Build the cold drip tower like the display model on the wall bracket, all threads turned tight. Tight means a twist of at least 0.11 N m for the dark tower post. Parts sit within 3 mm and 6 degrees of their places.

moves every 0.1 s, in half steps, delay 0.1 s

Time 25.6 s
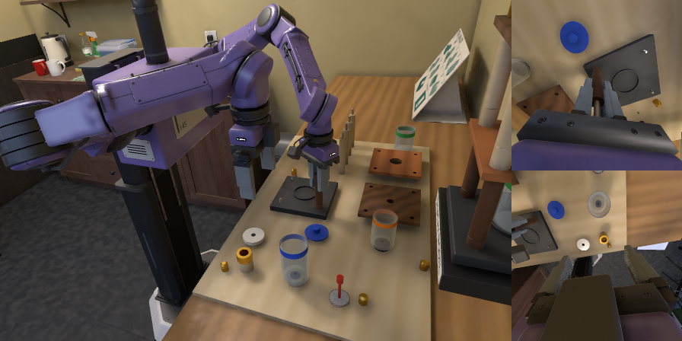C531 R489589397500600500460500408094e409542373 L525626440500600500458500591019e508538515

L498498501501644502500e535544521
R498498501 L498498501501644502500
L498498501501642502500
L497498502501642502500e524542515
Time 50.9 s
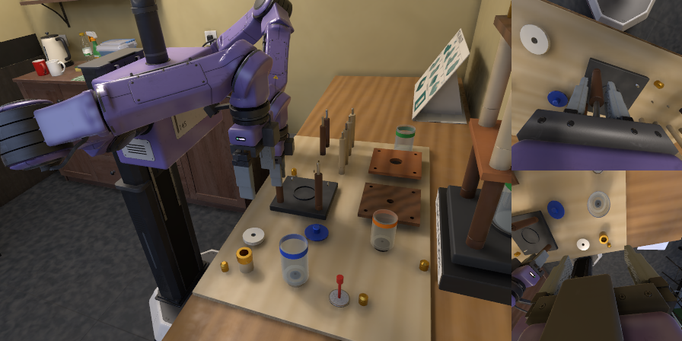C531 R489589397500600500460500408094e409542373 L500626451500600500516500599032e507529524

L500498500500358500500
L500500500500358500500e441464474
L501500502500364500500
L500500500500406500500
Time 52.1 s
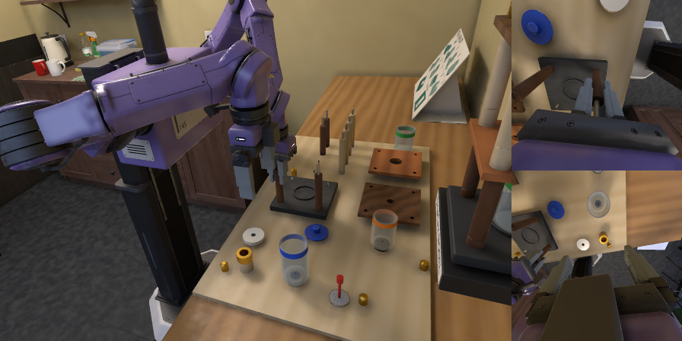C531 R489589397500600500460500408094e409542373 L500626451500600500419500558019e492519517

L501498502500632500500e563534529
L500498500500642500500
L500498500499642503500e566546529
L500498500499642503500
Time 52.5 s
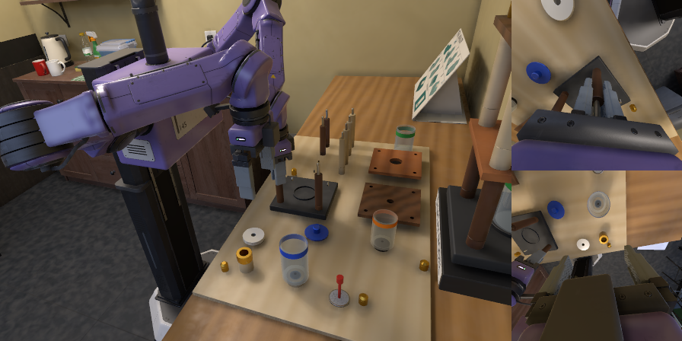C531 R489589397500600500460500408094e409543373 L500626451501600500479500598019e500523520

L500498500499642503500e560554528
L500498500500644500500
L500498500500642500500e550558523
L500498500501642502500
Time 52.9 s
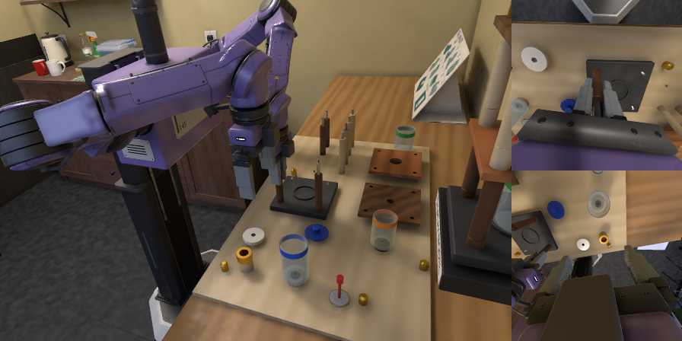C531 R489589397500600500460500408094e409542373 L500626451500600500563500577019e510532525

L500498500501642502500e541560519
L500498500501644502500
L500498500498644501500e531562516
L500498500498644501500
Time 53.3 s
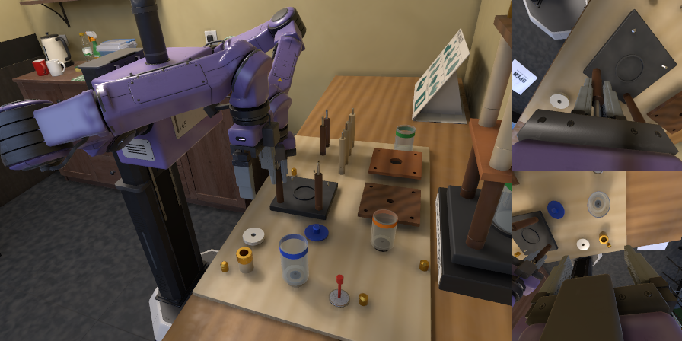C531 R489589397500600500460500408094e409542373 L500626451500600500599500487019e518545529

L500498500498642501500e522558512
L500498500500642500500e519556511
L500498500500644500500
L500498500498644501500e513556506
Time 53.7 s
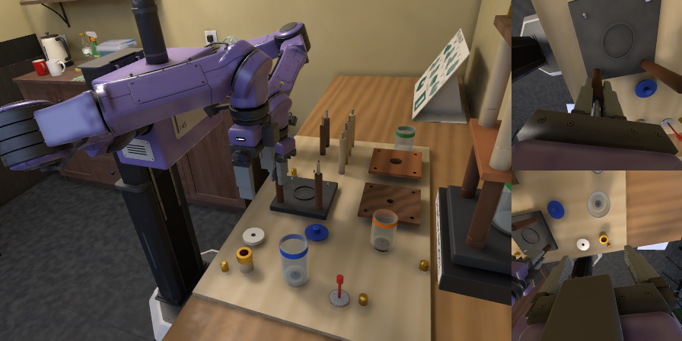C531 R489589397500600500460500408094e409542373 L500626451500600500562500421019e521553530

L500498500499644503500
L500498500499642503500e509556506
L500498500500644500500e506554506
L500498500500644500500e505556504
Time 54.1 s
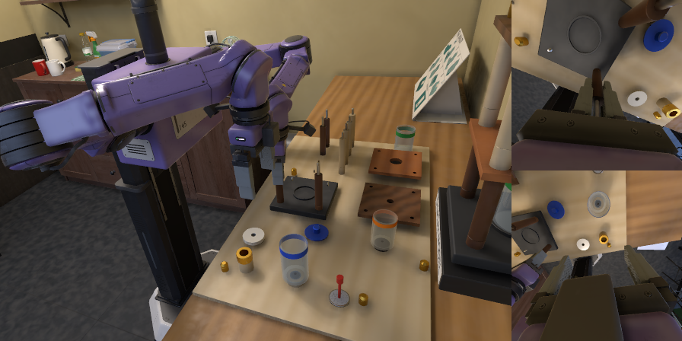C531 R489589397500600500460500408094e409542373 L500626451500600500476500403019e523562531

L500498500500644500500
L500498500498642501500e499554503
L500498500498642501500
L500498500500644500500e494554499
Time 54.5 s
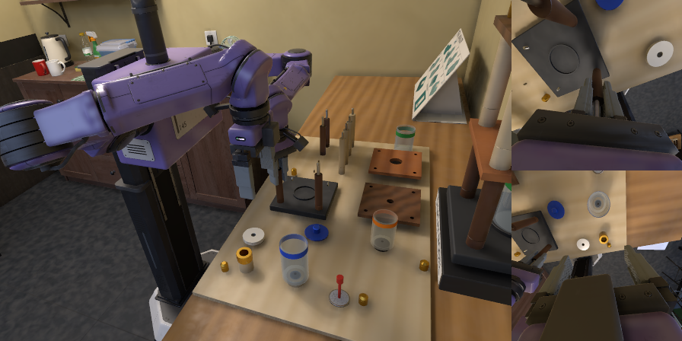C531 R489589397500600500460500408094e409542373 L500626451500600500409500458019e524572532

L500498500500644500500
L500498500500636500500e491552496
L500498500500594500500
hold
